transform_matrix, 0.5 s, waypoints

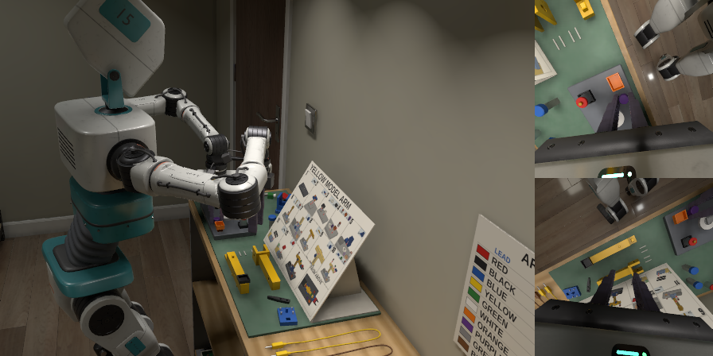R 359 -291 956, 0 0 -100, 76 65 0, 40. L 370 -29 849, 0 0 -100, -86 50 0, 21. Base. Camera -361 -1463 1706, 50 77 -40, 85 -53 3
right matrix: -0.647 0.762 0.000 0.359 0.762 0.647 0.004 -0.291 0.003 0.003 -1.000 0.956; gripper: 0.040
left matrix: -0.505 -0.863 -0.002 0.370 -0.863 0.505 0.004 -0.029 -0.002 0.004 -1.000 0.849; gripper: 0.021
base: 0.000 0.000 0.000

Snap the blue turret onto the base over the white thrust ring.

right matrix: -0.617 0.787 0.004 0.367 0.787 0.617 0.006 -0.283 0.003 0.007 -1.000 0.960; gripper: 0.058
left matrix: -0.498 -0.867 0.002 0.370 -0.867 0.498 -0.002 -0.029 0.001 -0.003 -1.000 0.861; gripper: 0.032
